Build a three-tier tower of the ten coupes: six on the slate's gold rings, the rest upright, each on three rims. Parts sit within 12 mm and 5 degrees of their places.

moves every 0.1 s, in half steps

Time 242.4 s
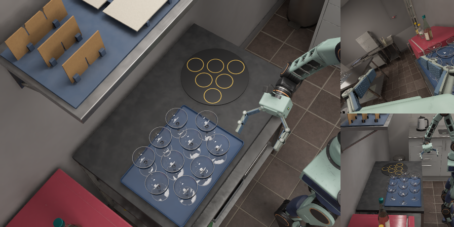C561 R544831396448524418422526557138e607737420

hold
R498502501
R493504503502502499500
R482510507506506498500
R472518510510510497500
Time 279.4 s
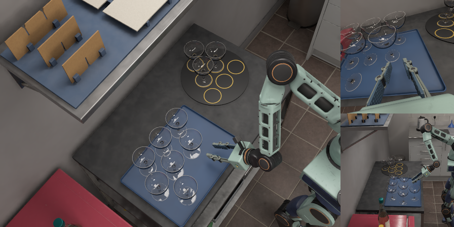C561 R509890414433561541552500585040e562773433

R488502502
R475506504
R455514508
R439518510
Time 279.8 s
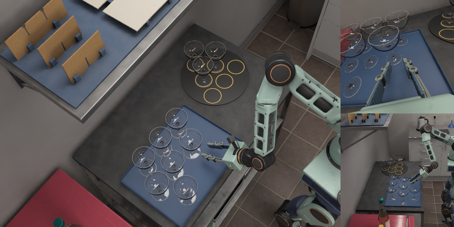C561 R502892415433561542553500585040e561775433

R431520517500498500500
R435520521
R446516522
R459512520498500501479
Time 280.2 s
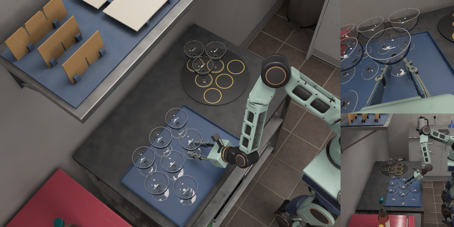C561 R489896420433561541552500585040e559780434

R476510514
R485506510
R493502503
hold
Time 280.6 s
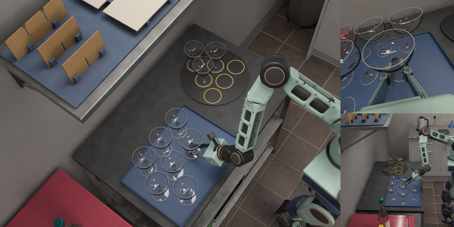C561 R486897421432561541552500585019e559781435

hold
R500500500500500500488
hold
hold
hold
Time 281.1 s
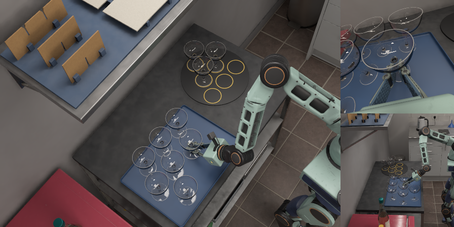C561 R486897421432561541552500585008e559781435

hold
hold
R500500500500500500497
hold
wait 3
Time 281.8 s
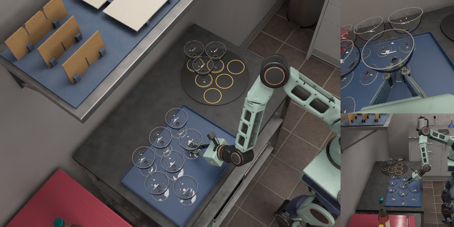C561 R486897421432561541552500585008e559781435

R500488500
R503474500
R514456504501506502500
R530444509500512500500
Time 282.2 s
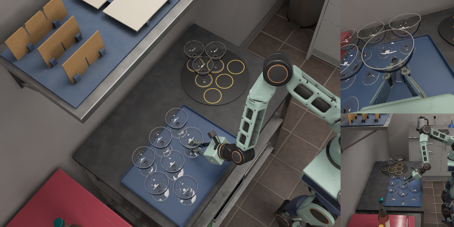C561 R487892422433561542554500584008e561777435

R551450526500514500500
R572466545502516499500
R575482565502518499500
R569490580500518500500
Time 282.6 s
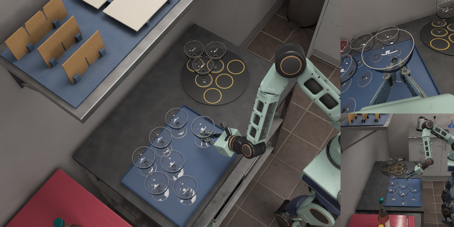C561 R501884431439561550563500578008e570767436

R561494589500516500500
R555498592500514500500
R552500594500514500500
R551500595502514499500
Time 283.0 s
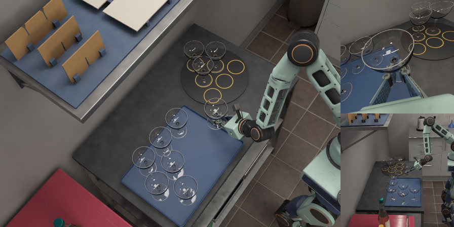C561 R514883451444561556571501570008e580763444

R551500595503514500500
R549502594500514500500
R549502594500514500500
R549500597500514500500
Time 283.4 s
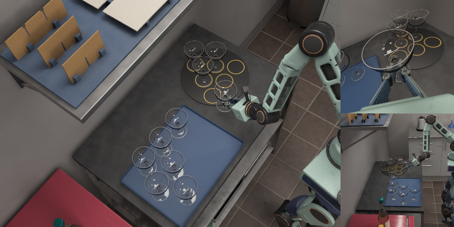C561 R525884472450561562578500563008e591761450

R547502598500514500500
R545504595502514499500
R543506596502514499500e532502518
R540504598500514500500e532504518
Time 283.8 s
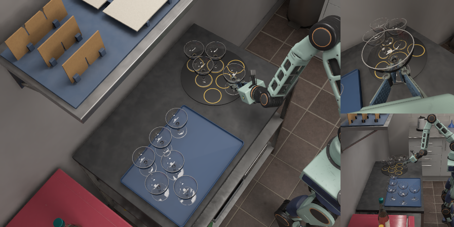C561 R535885494458561567584500554008e600761455

R537506598501512502500e529508520
R535508595501512502500
R527508581500510500500
R518506565500508500500
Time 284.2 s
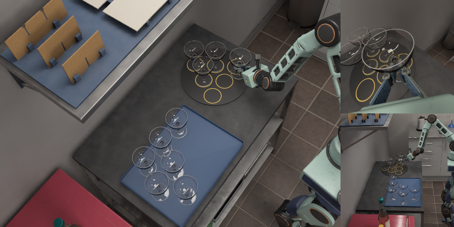C561 R543886514463561570588500547008e605764460

R513506546500506500500
R508504527502504499500
R504500512
hold
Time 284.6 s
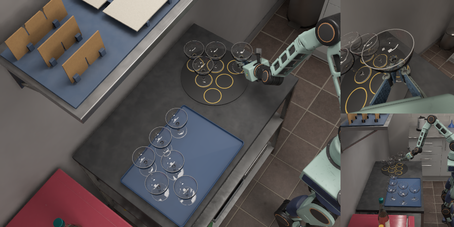C561 R545887521466561571590499544008e606765461

hold
R495502504
R490508513
R486516521
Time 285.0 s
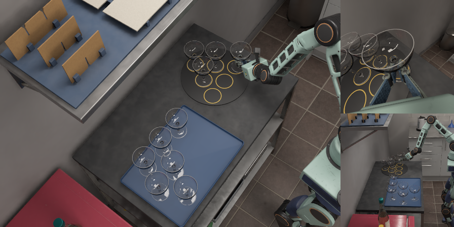C561 R543889523466561571590499544008e606767462

R485520522
R487524518498500501500
R490524513
R496520508
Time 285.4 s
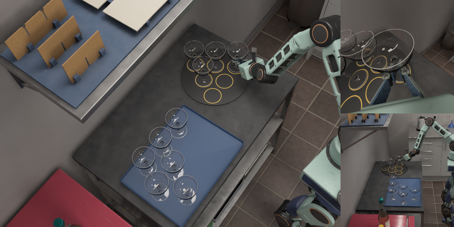C561 R541894527465561571590500544008e604772466

R498516504
R498512501
R498506501
hold
hold
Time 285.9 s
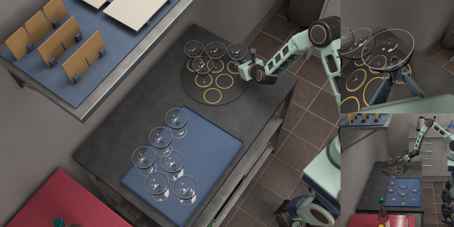C561 R540896527465561571590500544008e603775467

R502502499500500500511
hold
hold
hold
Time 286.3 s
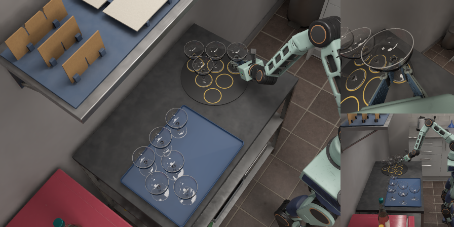C561 R541896527465561571590500544019e604775467

R502498493500500500521
R508496484
R517490463
R530484438
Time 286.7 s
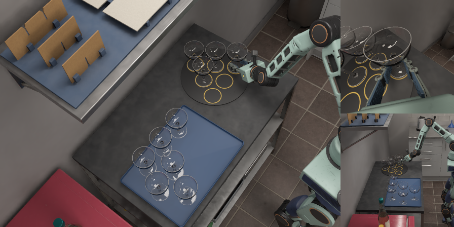C561 R543895523465561571590500544040e604773466

R529480418500496500500
R516480405500490500500e501470479
R494484400500486500500e488476479
R469488397502484499500e472488481
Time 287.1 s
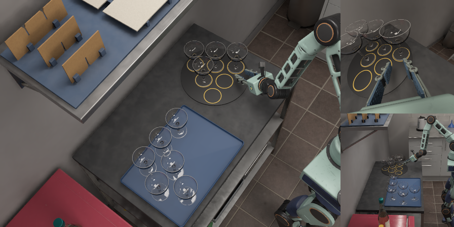C561 R546891503461561569587500550040e605766462

R450494399500484500500e459498481
R442498405501484502500e452504482
R438498406501484502500
R435498406500484500500
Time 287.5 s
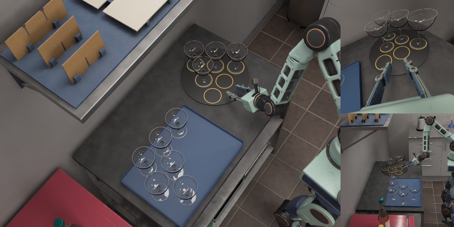C561 R534890482452560564580500560040e595767458

R432498408500484500500
R432500408500484500500
R430500410500486500500
R430500413500484500500
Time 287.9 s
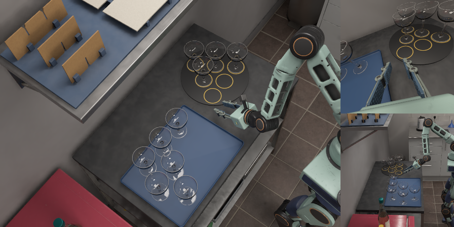C561 R519890461445560559573500568040e583770452

R430500413500484500500
R430500415501484502500
R430500423500484503500
R437500440498486501500
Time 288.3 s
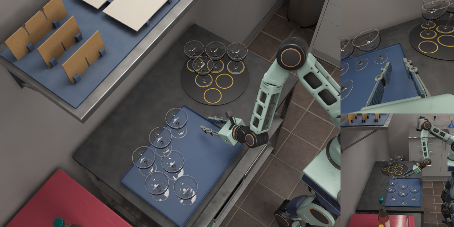C561 R503890443439559552565500576040e572774446

R449500459500488500500
R466502473500492500500
R481500489498494501500
hold
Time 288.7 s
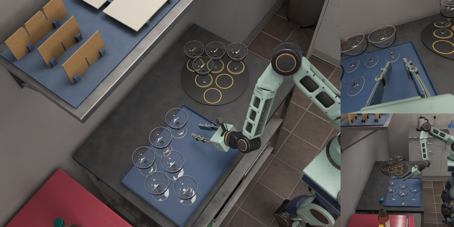C561 R495890436435559548559500580040e568775443

hold
hold
hold
R491504502
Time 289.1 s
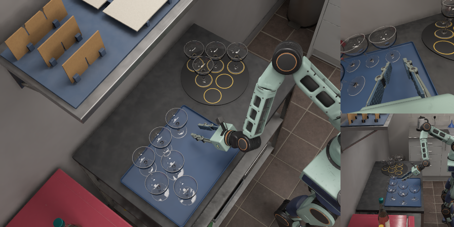C561 R494890437435559547559500581040e569775443

R475508504
R455514511
R440518517
R435520524
